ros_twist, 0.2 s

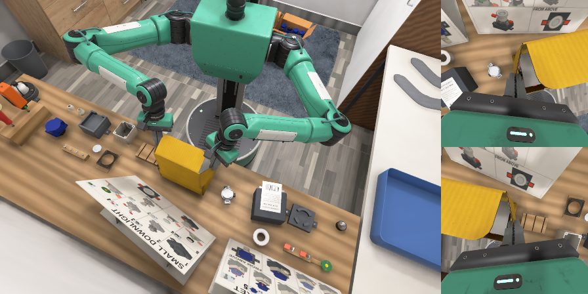R 601 -141 189, 32 5 -94, 21 -98 1, 2. L 637 78 192, 28 -18 -94, -54 -84 0, 2. Base. Camera 965 154 964, -47 -8 -88, -26 97 5

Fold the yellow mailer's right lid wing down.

right_twist: {linear: {x: -0.017, y: 0.045, z: -0.006}, angular: {x: -0.01, y: -0.15, z: -0.71}}
right_gripper: {position: 0.000}
left_twist: {linear: {x: -0.031, y: -0.039, z: -0.009}, angular: {x: 0.00, y: -0.08, z: 0.72}}
left_gripper: {position: 0.000}
cmd_vel: {linear: {x: 0.000, y: 0.000}, angular: {z: 0.00}}
